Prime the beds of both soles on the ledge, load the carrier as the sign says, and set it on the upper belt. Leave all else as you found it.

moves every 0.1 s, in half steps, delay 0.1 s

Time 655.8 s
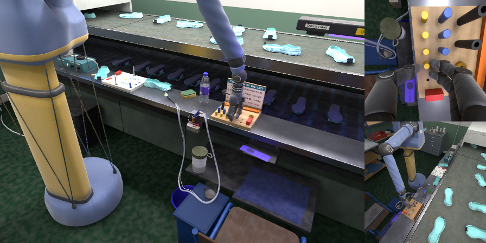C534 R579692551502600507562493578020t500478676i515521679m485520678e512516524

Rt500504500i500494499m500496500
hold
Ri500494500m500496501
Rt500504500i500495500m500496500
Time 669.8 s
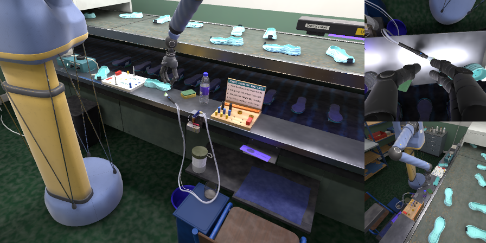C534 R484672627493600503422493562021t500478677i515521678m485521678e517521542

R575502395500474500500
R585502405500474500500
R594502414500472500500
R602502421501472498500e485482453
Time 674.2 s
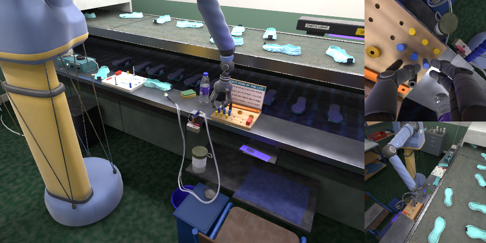C534 R563690577493600498400493496021t500478677i515521678m485521678e515519532

hold
Rt500505500i500496500m500496500
hold
Rt500505500i500496500m500496500
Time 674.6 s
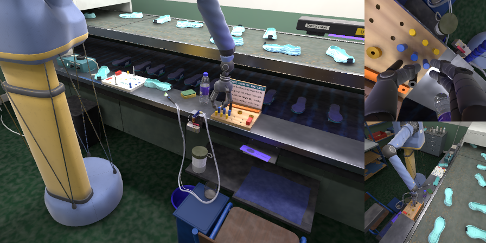C534 R563690577493600498400493496019t500479677i515520678m485520678e514519532

Rt500505500i500496500m500496500
Rt500505500i500496500m500496500
Rt500501500i500501500m500496500
Ri500501500m500496501
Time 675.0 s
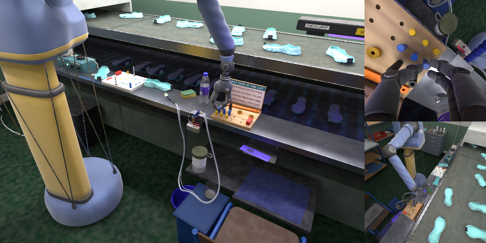C534 R563690577493600498400493496009t500485677i515517678m485515678e515519532

Rm500496500
Rm500495500
Rt500502499i500498499m500499499
Rt500505498i500496499m500498499
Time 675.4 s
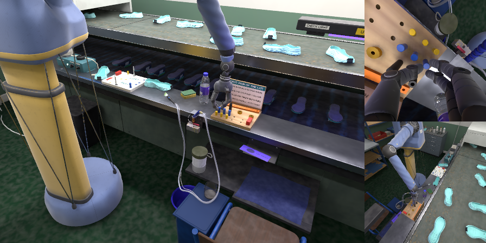C534 R563690577493600498400493496007t500484677i515518678m485511678e515519532

Rt500508497i500494498m500497498
R496490498t500508497i500493498m500496498
R496476498
R498452499
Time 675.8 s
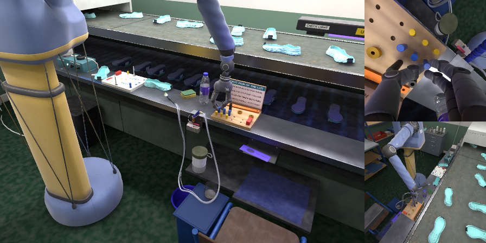C534 R562690577493600498400493496003t500487676i515518678m485507676e514518532

R497426501i500492497
R478412504m500499500e485476453
R443414505e479476438
R407434511
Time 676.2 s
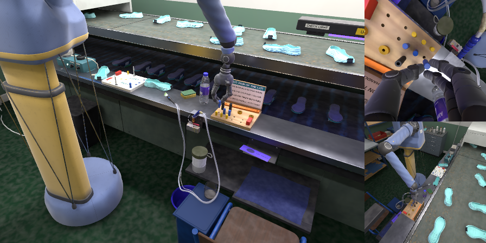C534 R561677577493600498400493496002t500488676i515518678m485506676e512512523

R381464518
R368488529499498502500
R370496539e499502497
R376496553501498503500e505512512
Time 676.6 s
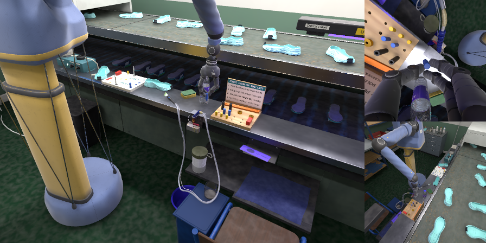C534 R539668581494600497400494496001t500488676i515518678m485505676e507507513

R382498563501498503500e512516525
R384498571e518520539
R388498573499498502500
R393498581
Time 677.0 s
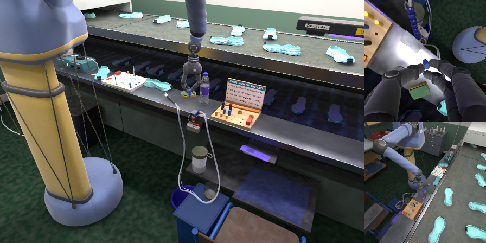C534 R514668594494600498400494495001t500488676i515518678m485505676e509510516

R400498589
R411498597502498501500
R420498605
R431498610501498503500
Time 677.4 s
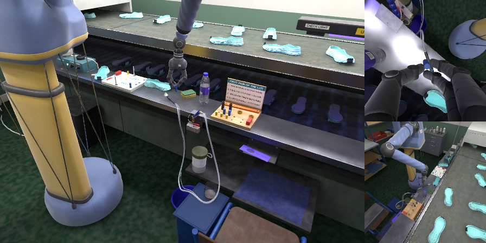C534 R493668614494600497400494494001t500488676i515518678m485505676e514517532

R441498618499498502500
R449498623e516536627
R456498624500498500500
R453496625
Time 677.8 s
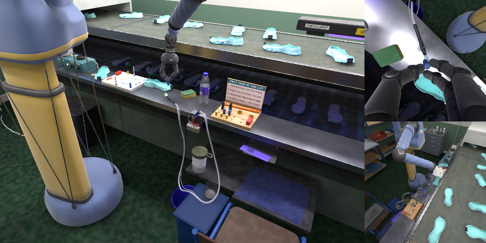C534 R481669638493600497401492492001t500488676i515518678m485505676e519525556

R442500616500498500500
R429500610
R420500602501498498500
R408500598e478530620
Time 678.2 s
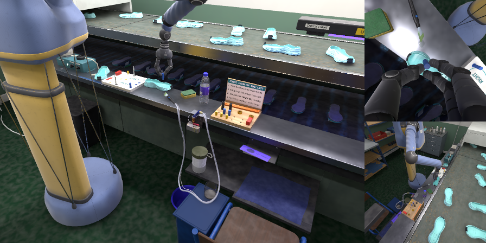C534 R470669664493600497401492491001t500488676i515518678m485505676e518532583

R405500592501498498500e472524623
R401500590
R400502589502498501500
R407506584502498501500
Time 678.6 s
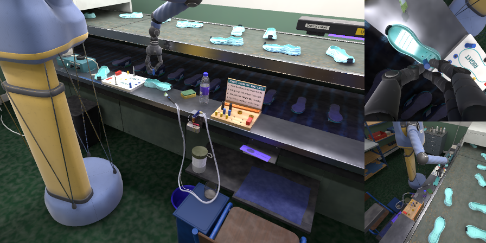C534 R450670685494600497401493490001t500488676i515518678m485505676e513538609

R415516577e452530601
R435532558e456530581
R460546533
R484548509
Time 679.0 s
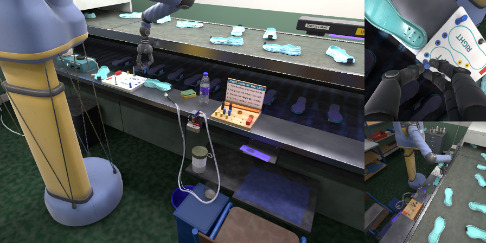C534 R433674702493600497401493489001t500488676i515518678m485505676e503544631

R496536500t500505498i500491497
R499518497
hold
hold
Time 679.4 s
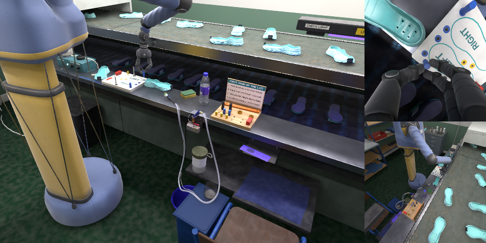C534 R431683703493600497401493489001t500488676i515518678m485505676e501549633

hold
hold
hold
hold
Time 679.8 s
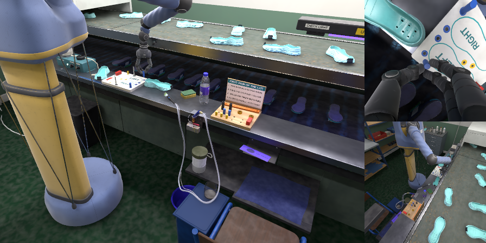C534 R431683703493600498401493489001t500488676i515518678m485505676e501549633

hold
R499498497
hold
hold
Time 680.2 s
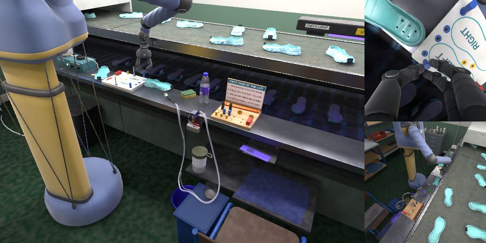C534 R431683703493600498401493489001t500488676i515518678m485505676e501549633

hold
R501500494497498501500
R502504488496498503500
R503510481496500507500
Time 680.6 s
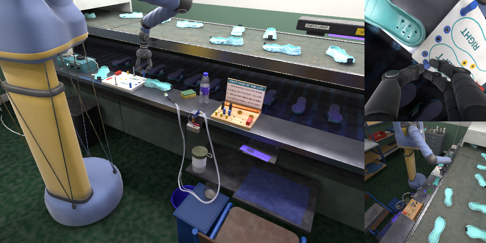C534 R432683702493600497401493488001t500488676i515518678m485505676e501550633

R504512480496500507500
R504510484497500505500
R499508493
hold
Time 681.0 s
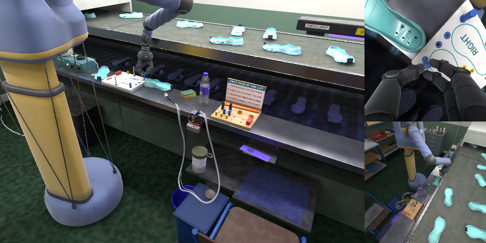C534 R433686699488599494401488488001t500488676i515518678m485505676e502551630

hold
hold
hold
hold
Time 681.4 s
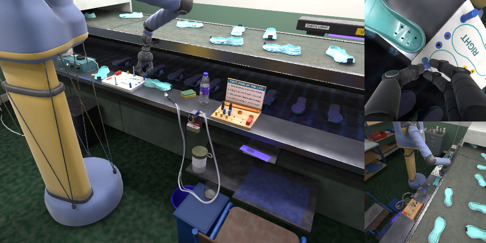C534 R433687699488599494401487488001t500488676i515518678m485505676e502551629

hold
hold
hold
R496496500
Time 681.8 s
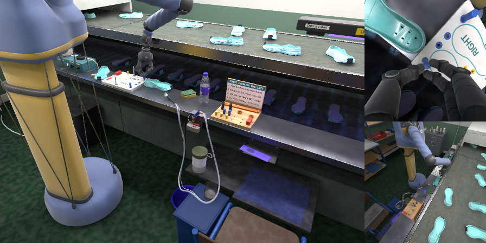C534 R433686699488599494401488488001t500488676i515518678m485505676e502551629

hold
R496498498
R496500498t500504499i500490496
R496502498
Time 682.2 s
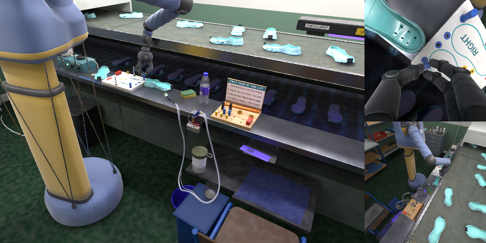C534 R433686699488599494401488488001t500488676i515518678m485505676e502551630

R498502499
hold
R498500499
R496502498
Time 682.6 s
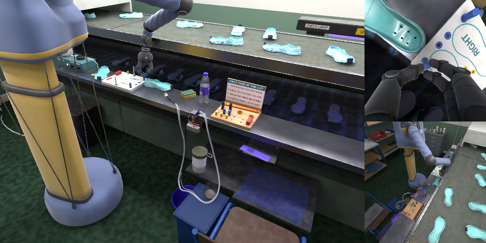C534 R433687699488599494401488488002t500487677i515517678m485505676e502552630

R496504498
R496504498
R498504499
R498506499
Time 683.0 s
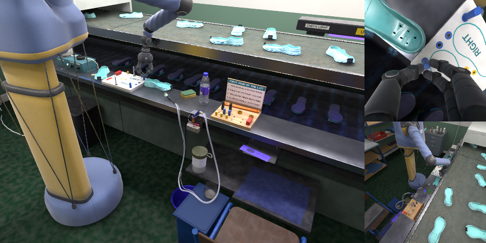C534 R432689699488599494401488488002t500487677i515517678m485505676e501552630

R498506499
R496506498
R498496499
hold
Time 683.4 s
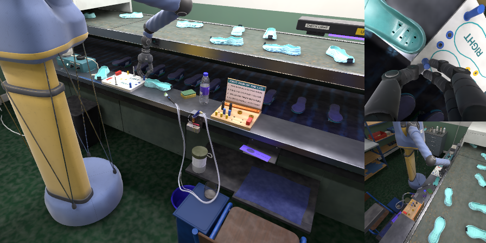C534 R432690699488599494401488488002t500487676i515517677m485505676e501553630

hold
hold
hold
hold
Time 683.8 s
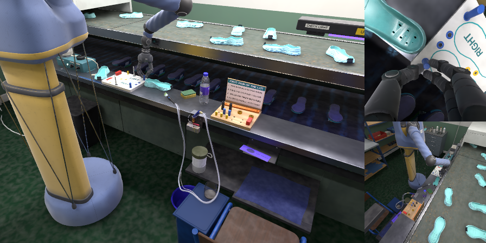C534 R433690699488599494401488488002t500486677i515517677m485505676e501553630

Rt500506498i500492498
R497498496t500503499i500496499
Rt500499500i500500499
Rt500498500i500501500m500502500
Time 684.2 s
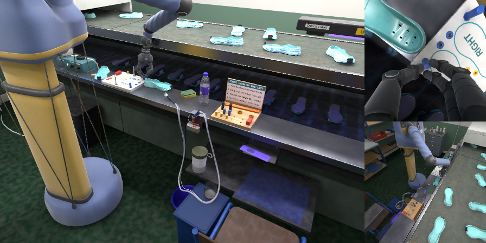C534 R432690699488599494401488488002t500487677i515517678m485505676e501553630

Rt500497500i500502500m500504500
Rt500496500i500504500m500505500
Rt500493500i500507500m500510501
Ri500505500m500510502
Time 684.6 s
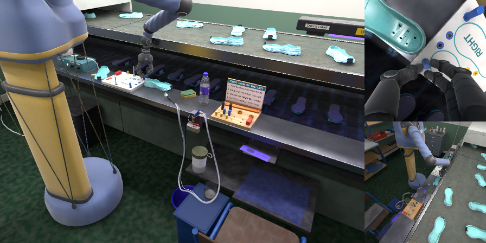C534 R432690699488599494401488488008t500483677i515520678m485508676e501553630

Rt500497500i500501500m500509502
Ri500497500
hold
R498490499m500502500
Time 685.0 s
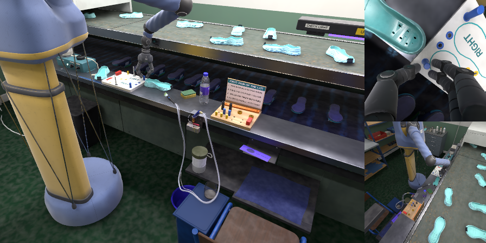C534 R432690699488599494401488488020t500478677i515523678m485519678e501553630

R498478499
R507460490
R521444475500498500500
R546448450500494500500
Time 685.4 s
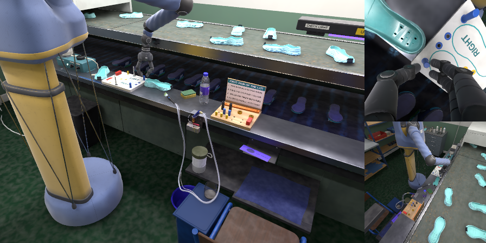C534 R433686698488599494401488488020t500478677i515521678m485520678e502551628

R569470424500492500500
R584488409501490498500e542468402
R587494406501490498500e539464398
R587494406498490499500
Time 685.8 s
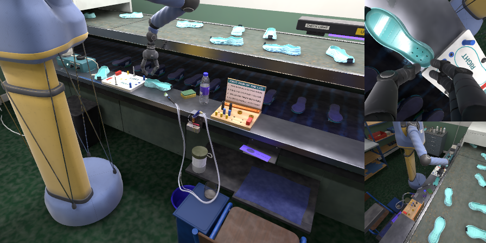C534 R446679684489599494402488483020t500478677i515521678m485521678e511544611

R585494405498490499500
R580494402501490498500
R574494397501488498500
R563496388501488498500
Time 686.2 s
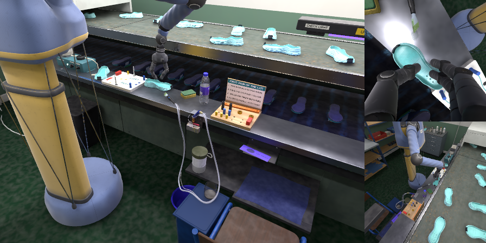C534 R465678664490599494404489476020t500478677i515521678m485521678e517537588

R552496383501490498500
R543496378501490498500
R537496377500490500500
R539498378500490500500
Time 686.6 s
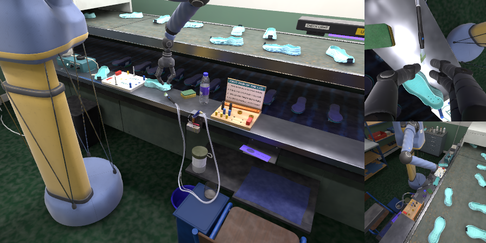C534 R477678639492599494406490468020t500478677i515521678m485521678e519530563

R544498381501490498500
R557496386501490498500
R568496391501490498500
R580496402501490498500
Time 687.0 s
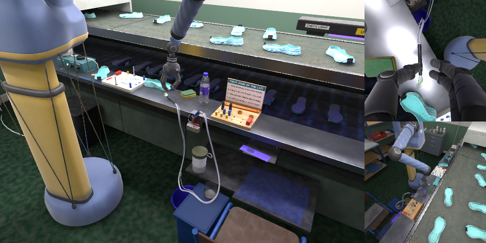C534 R487678614493600493408491461020t500478677i515521678m485521678e516522541

R589498412500490500500
R597498421500490500500
R603498424501490498500
R605496427502490496500
